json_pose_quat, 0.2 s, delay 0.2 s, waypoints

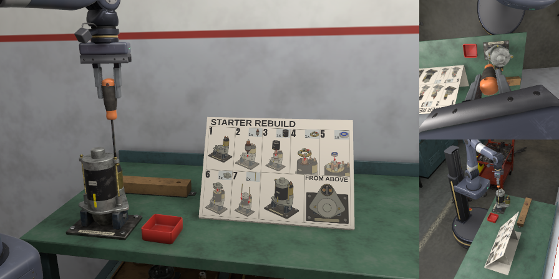R 416 -101 371, 0 0 -100, -41 91 0, 31. Camera -300 -674 495, 88 38 -27, 39 -92 -2
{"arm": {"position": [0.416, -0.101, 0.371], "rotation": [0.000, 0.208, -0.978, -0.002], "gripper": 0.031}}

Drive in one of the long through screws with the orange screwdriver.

{"arm": {"position": [0.415, -0.099, 0.368], "rotation": [0.003, -0.053, -0.999, 0.001], "gripper": 0.023}}
